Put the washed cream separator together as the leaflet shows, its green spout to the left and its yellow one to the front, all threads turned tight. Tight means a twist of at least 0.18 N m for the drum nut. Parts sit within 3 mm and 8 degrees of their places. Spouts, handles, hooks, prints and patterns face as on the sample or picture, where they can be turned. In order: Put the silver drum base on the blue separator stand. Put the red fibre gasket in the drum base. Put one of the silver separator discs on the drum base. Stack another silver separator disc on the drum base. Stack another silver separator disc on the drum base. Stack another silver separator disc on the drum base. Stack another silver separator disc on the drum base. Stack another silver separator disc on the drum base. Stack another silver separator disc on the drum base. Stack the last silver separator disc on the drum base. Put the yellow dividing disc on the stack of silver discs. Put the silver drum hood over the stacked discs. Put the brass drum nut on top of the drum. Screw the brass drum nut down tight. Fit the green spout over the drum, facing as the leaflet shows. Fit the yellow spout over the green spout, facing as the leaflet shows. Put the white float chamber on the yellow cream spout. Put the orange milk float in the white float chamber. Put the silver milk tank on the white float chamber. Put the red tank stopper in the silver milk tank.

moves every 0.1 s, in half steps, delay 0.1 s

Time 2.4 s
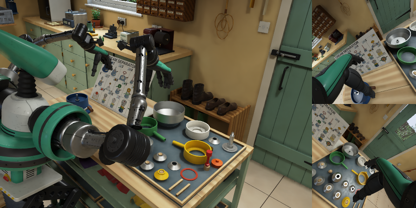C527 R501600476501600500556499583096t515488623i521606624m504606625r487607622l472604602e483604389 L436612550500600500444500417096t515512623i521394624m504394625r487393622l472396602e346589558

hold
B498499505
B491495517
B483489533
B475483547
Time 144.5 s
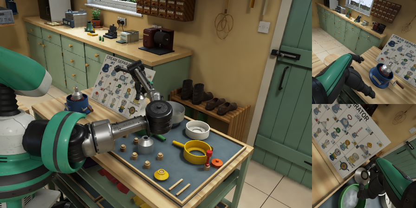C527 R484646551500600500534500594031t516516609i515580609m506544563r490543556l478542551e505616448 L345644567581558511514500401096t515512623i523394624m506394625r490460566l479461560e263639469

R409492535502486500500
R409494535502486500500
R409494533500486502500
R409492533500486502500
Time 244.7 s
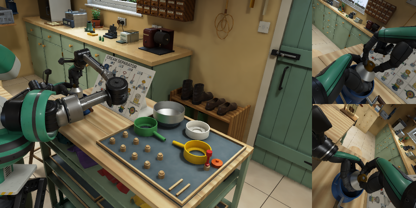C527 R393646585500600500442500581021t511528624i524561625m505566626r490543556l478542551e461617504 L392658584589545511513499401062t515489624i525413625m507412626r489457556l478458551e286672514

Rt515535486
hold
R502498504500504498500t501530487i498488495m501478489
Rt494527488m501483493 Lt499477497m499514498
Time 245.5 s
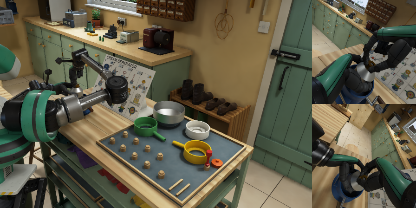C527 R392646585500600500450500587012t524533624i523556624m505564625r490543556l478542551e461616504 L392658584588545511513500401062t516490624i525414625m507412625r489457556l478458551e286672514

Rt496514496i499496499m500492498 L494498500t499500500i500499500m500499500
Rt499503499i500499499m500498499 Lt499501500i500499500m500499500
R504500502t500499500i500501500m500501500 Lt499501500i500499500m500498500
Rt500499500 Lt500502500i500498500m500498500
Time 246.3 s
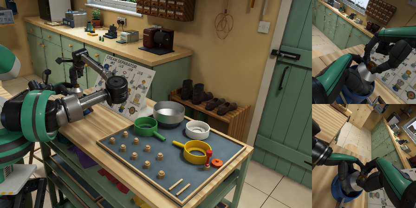C527 R393646586500600500451500587020t525529624i524560624m505567625r490543556l478542551e461616504 L391658585588545512514500401086t515503624i525402625m507402626r490459558l478461553e285672514

Rt490488500i500514501m501506500r500498506l500499504 Li499502500m499502500
Rt494496500i500507501m501502500r500499504l501498504 Lt500499500r500500502l500499503
Rt497501500i500501500r500500503l501499506 Lm500501500r500500502
Ri500499500r500500502l501499504 Lr500500502l500500502
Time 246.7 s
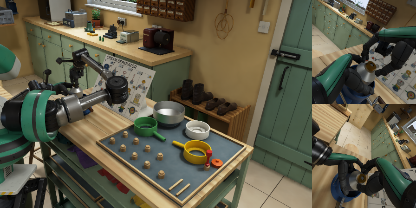C527 R393646586500600500451500587042t516518624i524574625m506574625r490540561l478540555e461616504 L391658585588545512514500401087t515504624i524403625m506402626r490459562l478461556e286672514

Rr500500502 Lr500500502
Rr500500502l500500501 Lr500500502l501500501
Rr500500502l500500501 Lr500500502l501500501
R500492500r500500502 L494496498
R500468498500502500500r500500502 L476486495l500501501
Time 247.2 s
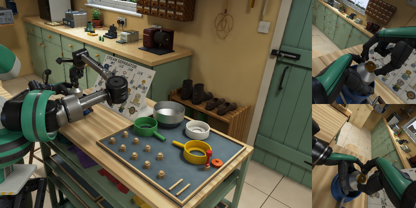C527 R393646586500600500451500587039t515520624i524573625m506574625r490540565l479539559e461616504 L391658584588545512514500401086t515504624i524403625m506403626r490459565l479460559e285672514

R512452492500508500500 L458476493
R545458477500520500500 L446472490e456490497
R577476462500532500500 L444472486
R593500453500542500500 L445474482500500504500
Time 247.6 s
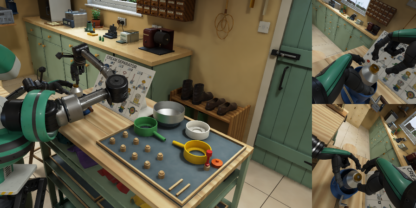C527 R399638583500600500460500592039t515520624i524573625m506574625r490540566l479539559e464615498 L382653583588545512514500401086t515504624i524403625m506403626r490459566l478461560e277671513

R598518451500550498500 L443480478498500508500
R595526453500554498500 L441484476498500508500
R593528455500558500500 L441486474500500506500
R591528455498562500500 L443486472500502506500e446486484
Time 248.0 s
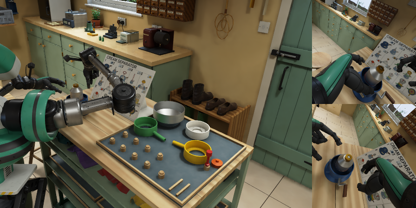C527 R418641573500600501491499600039t515520624i524573625m506574625r490540566l479539559e471619486 L371650579586549512514500401086t515504624i524403625m506403626r490459566l478461560e269670511

R591528455498564498500 L443486472498502508500
R591528455498564498500 L443486472498500508500
R591528455498564500500 L443488472500500508500
R589528457500566498500 L443486474500502508500
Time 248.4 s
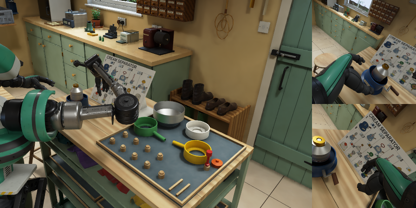C527 R440647562499600500542500591039t515520624i524573625m506574625r490540566l479539559e475624469 L357647572584554512514500401086t515504624i524403625m506403626r490459566l478461560e255667506

R589528457500566498500 L447486476498502508500
R591528455498564500500 L457490481498500506500
R593528455498564500500e503514468 L470494485500500504500
R595530455498562498500e499516472 L486498492e484492492
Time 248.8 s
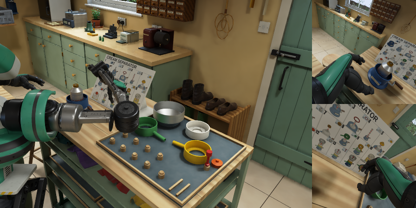C527 R456653553499600501576500565039t515520624i524573625m506574625r490540566l479539559e475626463 L347645568581558511514500401086t515504624i524403625m506403626r490459566l478461560e249665503

R595530455498558498500
R595528455498554500500
R593530455498550500500
R585526459500542498500
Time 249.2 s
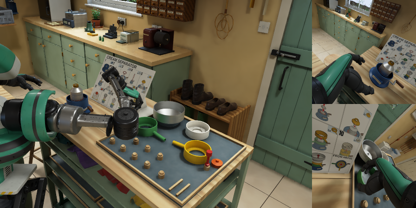C527 R477659543499600500596501527039t515520624i524573625m506574625r490540566l479539559e475628456 L345644567580558511514500401086t515504624i524403625m506403626r490459566l478461560e247664501

R573522464500532498500
R553516476500520498500
R532510485500510500500
R514504492
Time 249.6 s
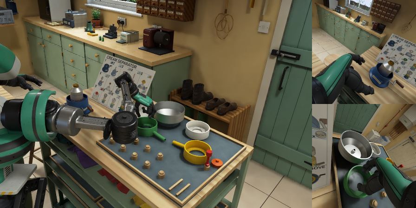C527 R492664536500600501600500503039t515520624i524573625m506574625r490540566l479539559e474629450 L345644567580558511514500401086t515504624i524403625m506403626r490459566l478461560e247664501

hold
hold
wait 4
Ri500501500
Rt499491501i500513500m500505500r500500502
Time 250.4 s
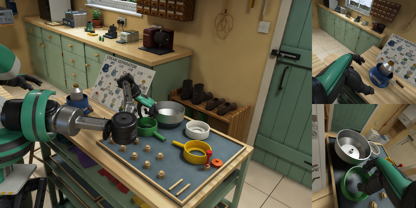C527 R494665535500600500600500501039t515520624i524573625m506574625r490540566l479539559e474629450 L345644567580558511514500401086t515504624i524403625m506403626r490459566l478461560e247664501

Rt499472500i500532496m500522499r499504520l501497507
Rt499456491i498546486m499540492r497531544l498511534
Rt498457484i497541483m498543487r497573540l493550544
Rt500470482i498525486m498534484r497582516l487582518
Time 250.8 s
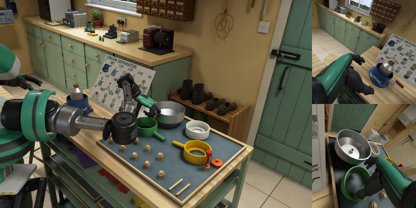C527 R494665535500600500600500501096t514485621i523613617m506605622r488555602l479541584e474629450 L345644567580558511514500401086t515504624i524403625m506403626r490459566l478461560e247664501

Rr501557495l492573489
Rt502495494r501519493l497536482
Rt501499498i500502498r501509495l502510491
R498504498t501504504i500497504m500496504r500498503l503499501
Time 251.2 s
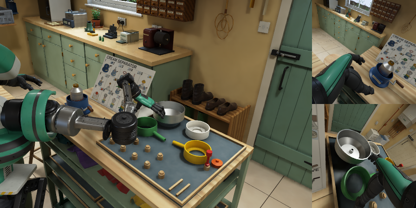C527 R494665535500600500600500501096t515464606i521630607m504630608r488626607l469622587e474629450 L345644567580558511514500401086t515504624i524403625m506403626r490459566l478461560e247664501

R496520490498500500500t500505505i500495504r500498503e500510492
R494536486i500494505m500496504r500496504l501498502
R496552490t500503503i501495503m499500500
R500558496498500504500t500503502i503492506m500499500
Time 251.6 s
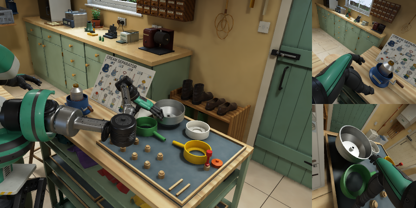C527 R493670532502600500600498501096t515468611i518630607m504626612r488625610l471619591e474630447 L345644566581558511514500401086t515504624i524403625m506403626r490459566l478461560e247663501

R502548502t500509505i502489507m500497501 L504500504
R502526500t500516507i501489506m500494502
R500510498t500514507i501491505m500495502r500497502l500499501
R500504498t500507504i501497502m500498501r500495503l500498502
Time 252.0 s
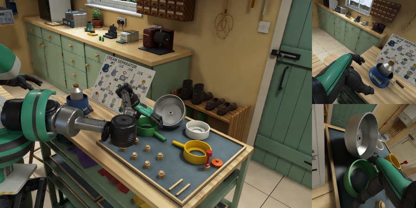C527 R493676532500600500600500501096t515478616i521619615m504621614r488624611l472618592e474630447 L345644567581558511514500401086t515504624i524403625m506403626r490459566l478461560e247663501

Rt500503502i500497501m500500501
Rt499503501i499495502m500499501r500497502l500498501
Rt499500500m500499502r500497502l500498502
Rt500501501i500497503m500498502r500497502l500498502
